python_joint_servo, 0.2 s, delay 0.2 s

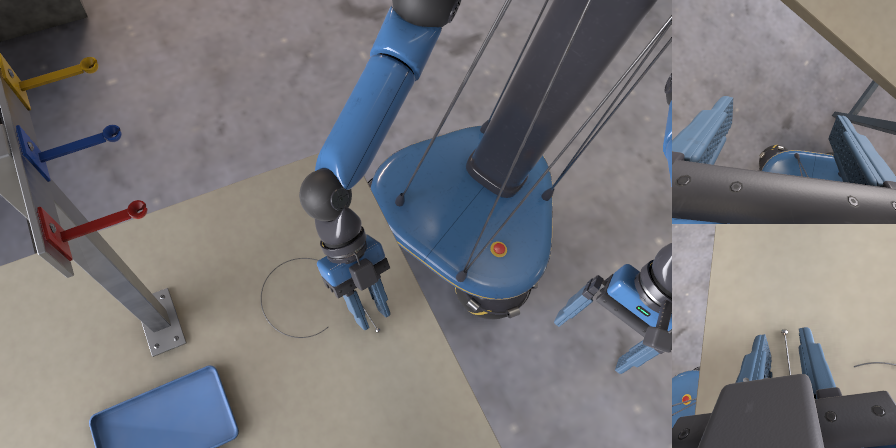R joints -12 30 45 44 -58 -78, 632 32 32, 23 65 -72, 95 -32 1, 30. L joints 19 -4 115 10 -90 164, 477 309 123, 41 -4 -91, 0 -100 4, 94. Torso joints 803. Camera 874 105 943, -33 -22 -92, -64 77 4
right.servo_j([-0.202, 0.525, 0.787, 0.770, -1.014, -1.365])
right.gripper.move(0.030)
left.servo_j([0.324, -0.064, 2.016, 0.169, -1.563, 2.859])
left.gripper.move(0.094)
torso.move(0.803)

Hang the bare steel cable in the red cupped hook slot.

right.servo_j([-0.201, 0.531, 0.764, 0.790, -1.000, -1.371])
right.gripper.move(0.014)
